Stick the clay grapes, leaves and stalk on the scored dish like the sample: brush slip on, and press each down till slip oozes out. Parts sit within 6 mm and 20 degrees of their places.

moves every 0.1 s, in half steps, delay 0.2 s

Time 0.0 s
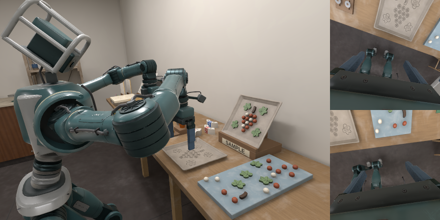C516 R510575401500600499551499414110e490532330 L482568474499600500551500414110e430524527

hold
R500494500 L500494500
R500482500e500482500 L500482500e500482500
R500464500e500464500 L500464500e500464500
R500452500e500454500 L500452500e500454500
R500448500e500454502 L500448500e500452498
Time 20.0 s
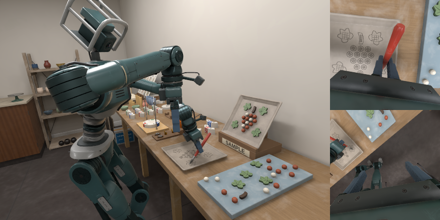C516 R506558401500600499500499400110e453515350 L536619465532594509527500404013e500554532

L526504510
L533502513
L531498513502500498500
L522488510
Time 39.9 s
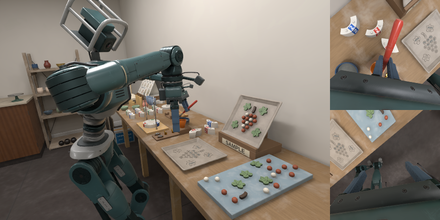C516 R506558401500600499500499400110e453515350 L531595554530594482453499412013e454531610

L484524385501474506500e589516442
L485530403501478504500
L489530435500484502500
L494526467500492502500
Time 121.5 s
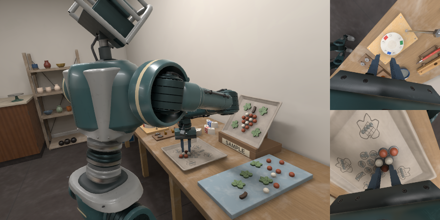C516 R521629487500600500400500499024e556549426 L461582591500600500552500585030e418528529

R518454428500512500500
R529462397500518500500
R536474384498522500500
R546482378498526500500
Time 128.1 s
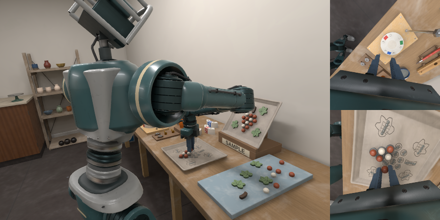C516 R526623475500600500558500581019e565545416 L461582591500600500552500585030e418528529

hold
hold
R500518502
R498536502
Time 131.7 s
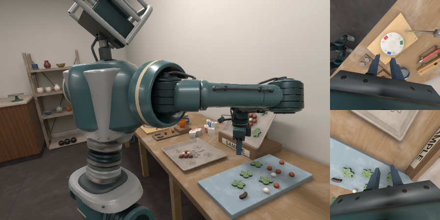C516 R580614445500600500540500592029e578534376 L461582591500600500552500585030e418528529

R594510447500488498500e497496474
R570512459500490500500
R546514476
R522518488500498498500
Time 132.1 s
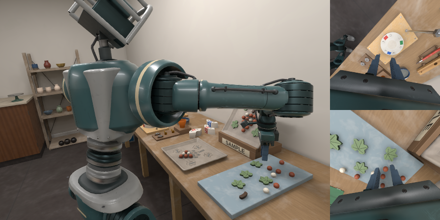C516 R601616433500600500532500595029e578534367 L461581591500600500552500585030e418528529

R506522497
R500522500
R500518502
R500510500
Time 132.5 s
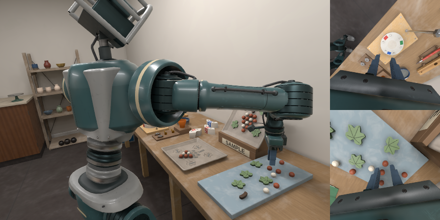C516 R605620430500600500530500595029e578535367 L461582591500600500552500585030e418528529

hold
R500500500
hold
R498504500
R500516502
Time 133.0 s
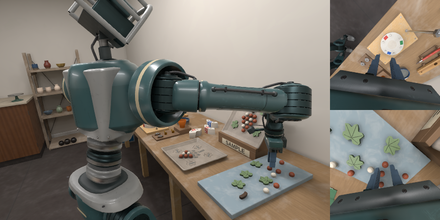C516 R605622430500600500530500595029e578536367 L461582591500600500552500585030e418528529

R500530502500500500496
R500528502
R500520500
hold
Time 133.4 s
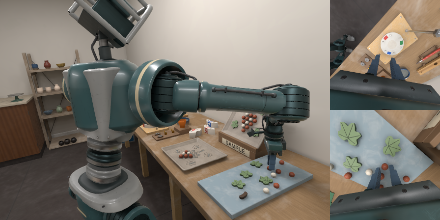C516 R605626431500600500530500595025e578538369 L461582591500600500552500585030e418528529

R500504500
R500502500500500500492
hold
hold
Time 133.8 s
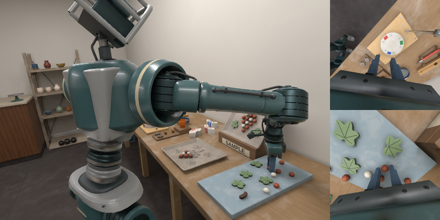C516 R605628431500600500530500595020e577539369 L461582591500600500552500585030e418528529

hold
R500486500500500500497
R500472500
R500460500
R494456503500498500500
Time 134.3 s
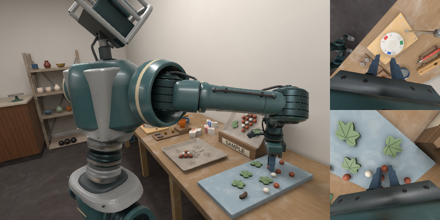C516 R605626431500600500530500595019e577539369 L461582591500600500552500585030e418528529

R468460524500492500500
R437468546500482500500
R411478562498476500500e504488536
R401484572498474500500e503494552
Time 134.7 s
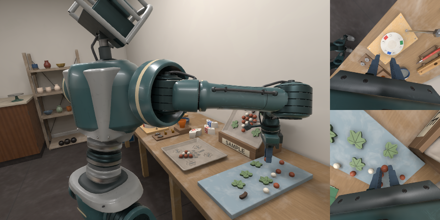C516 R600617434500600501526499597019e578535367 L461582591500600500552500585030e418528529

R395492575500472502500e501500563
R393496574500472502500e498502567
R393498574500472500500e493502578
R395500575500472500500
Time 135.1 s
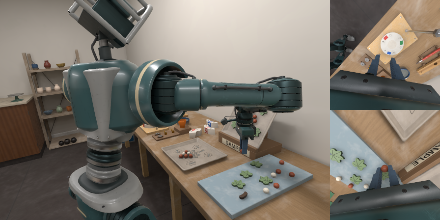C516 R579614450500600500506500600019e578534377 L461582591500600500552500585030e418528529

R395502575500470500500
R395504575500472500500
R395506573500472502500
R395510573500472502500
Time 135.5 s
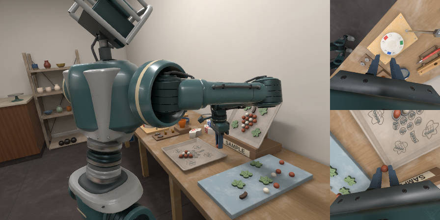C516 R557614466501600500485500599019e576535395 L461582591500600500552500585030e418528529

R399516573500474500500
R410520567502476500500
R433524548502482500500
R460526527502488500500
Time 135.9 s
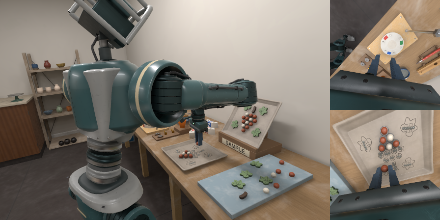C516 R535617482500600499465501594019e567539415 L461582591500600500552500585030e418528529

R484526511
R496524503
R500520502
R500518500
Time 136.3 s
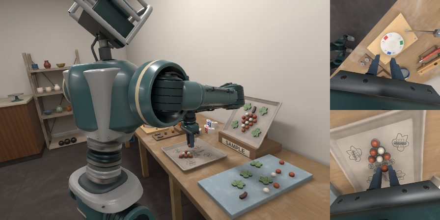C516 R527623487500600500458500591019e560543424 L461582591500600500552500585030e418528529

hold
hold
R502500500
hold
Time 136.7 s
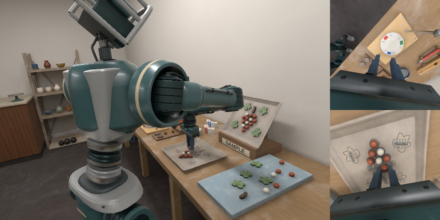C516 R527626487500600500458500591019e559545424 L461582591500600500552500585030e418528529

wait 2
R500518500
R502536500
R502536500
R500524500
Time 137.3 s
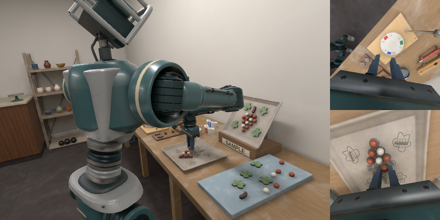C516 R527627487500600500458500591019e559546424 L461582591500600500552500585030e418528529

R500512500
hold
hold
R500510500
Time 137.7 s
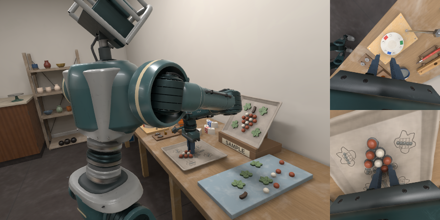C516 R528632487500600500458500591019e557549424 L461581591500600500552500585030e418528529

hold
hold
hold
R500506500e499494504
R500504500e499494504
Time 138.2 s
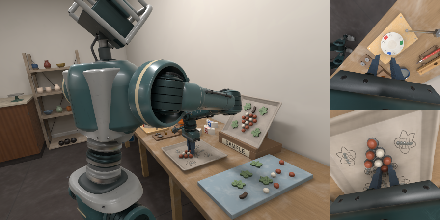C516 R528632487500600500458500591019e557549424 L461582591500600500552500585030e418528529

hold
R500502500500500500505
hold
hold
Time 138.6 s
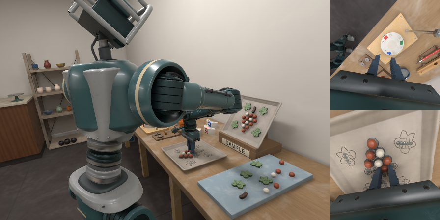C516 R528632487500600500458500591019e557548425 L461582591500600500552500585030e418528529

hold
hold
R500490500
R500478500
R500466500
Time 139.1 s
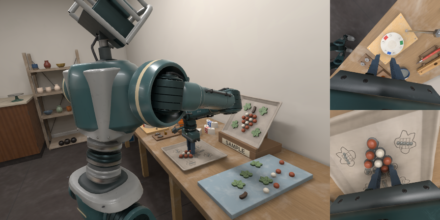C516 R528632487500600500458500591024e557548425 L461582591500600500552500585030e418528529

R504458497500500500505
R525450481
R552450462500498500500
R575460444
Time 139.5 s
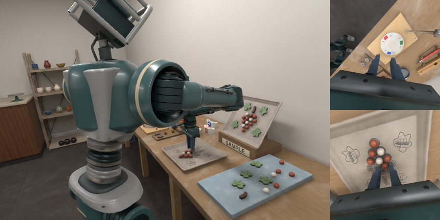C516 R528625487500600500458500591026e559544424 L461582591500600500552500585030e418528529

R590472433498496502500
R597482428498496500500
R599486428500496500500
R599490426500496500500
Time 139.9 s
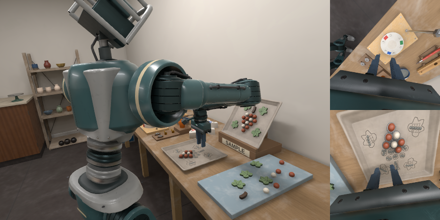C516 R542616476500600500457500590029e570538410 L461582591500600500552500585030e418528529

R599494426e524480417
R597498428500496500500e516486420
R599498428e511492423
R599500426500496498500e506496428
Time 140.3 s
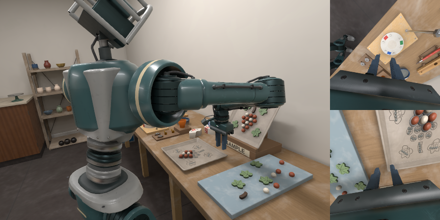C516 R564614460500600500455500589029e577534390 L461582591500600500552500585030e418528529

R599500428e502494433
R599502428500496500500e500494441
R597504428
R595508430500496500500
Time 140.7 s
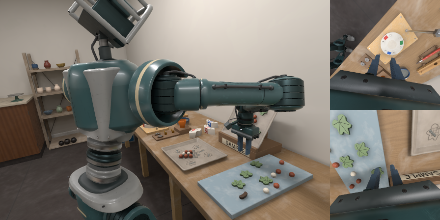C516 R585614444500600501452500588029e578533374 L461582591500600500552500585030e418528529

R586510436
R563512452500498498500
R541514468
R520518486
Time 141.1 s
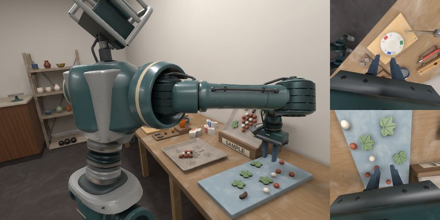C516 R604615429499600501450499586029e578533364 L461581591500600500552500585030e418529529

R508522497
R500522502
R498518500
R500510500
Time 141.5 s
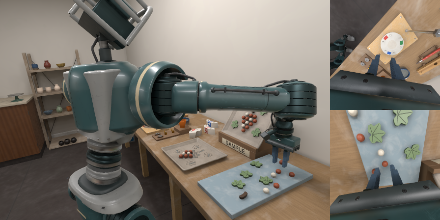C516 R610619425500600501449499586029e577535364 L461582591500600500552500585030e418529529

R500504500
hold
hold
R500516500
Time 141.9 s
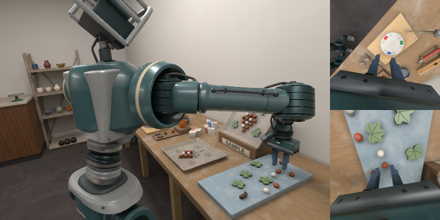C516 R610622425500600501449500586029e578536365 L461582591500600500552500585030e418529529

R500532500500500500496
R500530500
R500518502
R500508500
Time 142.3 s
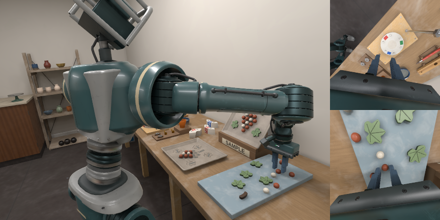C516 R610626425500600500449500586025e577537366 L461582591500600500552500585030e418529529

R500504500
hold
R500500500500500500492
hold
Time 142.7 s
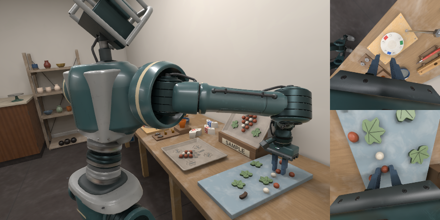C516 R610628425500600500449500586025e577538367 L461582591500600500552500585030e418529529

hold
hold
R500500500500500500497
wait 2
R500486500
R500472500
R500460500
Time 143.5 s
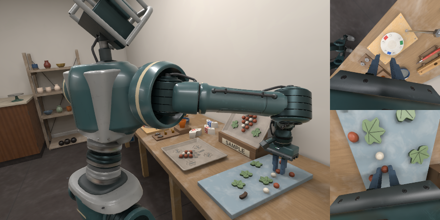C516 R610627425500600500449500586019e577538367 L461582591500600500552500585030e418529529

R494458503500498500500
R468460524500490500500e502478502
R438468550498480500500
R414478568498472500500
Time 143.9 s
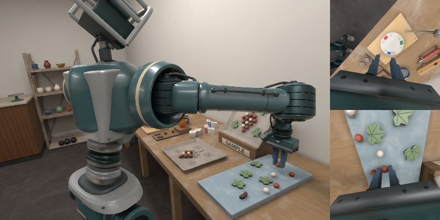C516 R609619426500600501448500586019e577535364 L461582591500600500552500585030e418529529

R403488574500470500500
R398490579500470500500
R398494579500468502500
R398496579500468502500e498498571
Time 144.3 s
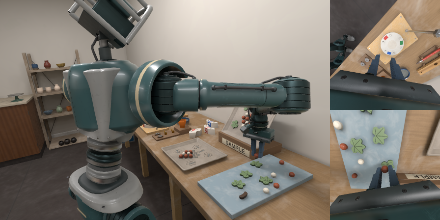C516 R590615440501600500432500573019e578533370 L461582591500600500552500585030e418528529

R398498579500468500500
R400500578500468500500
R398502577500468500500
R398504577500468502500
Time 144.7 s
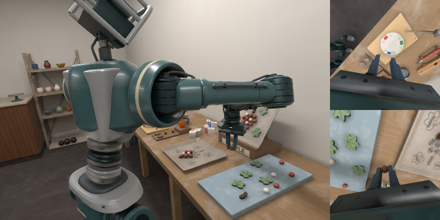C516 R569614458500600500417500555019e578533385 L461582591500600500552500585030e418528529

R398504579500468502500
R398508579500470500500
R400510578502470500500e448510596
R404514576502470500500
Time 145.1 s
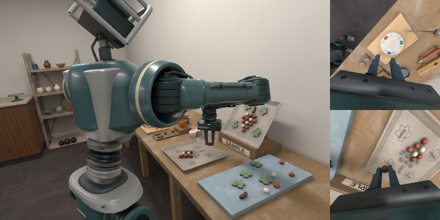C516 R547615475500600500406500534019e572536405 L461582591500600500552500585030e418528529

R412518568500472500500
R434524550500480500500
R462524529502488500500
R484524513
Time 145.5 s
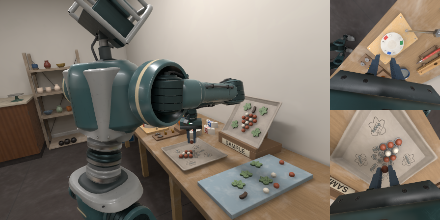C516 R527618490500600499401500513019e560539425 L461582591500600500552500585030e418528529

R497522505
R500522500
R500518500
R500510500
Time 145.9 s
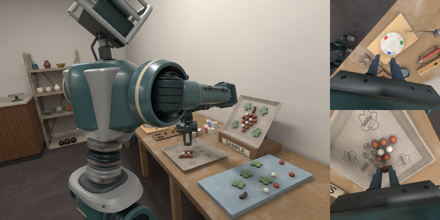C516 R524623493500600500400500510019e555543429 L461582591500600500552500585030e418528529

hold
hold
hold
R500520500
R500538500
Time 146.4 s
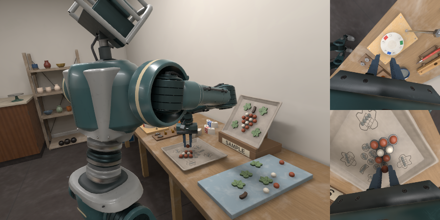C516 R524625493500600500400500510019e554544429 L461582591500600500552500585030e418528529

R500536500
R502522500
R500512500
hold
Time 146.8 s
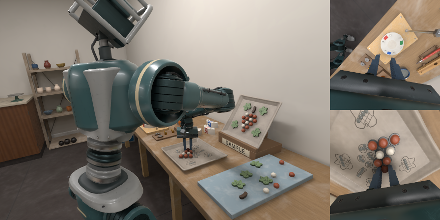C516 R524632493500600500400500510019e553547430 L461582591500600500552500585030e418528529

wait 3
R500508500
hold
hold
R500506500
R500504500
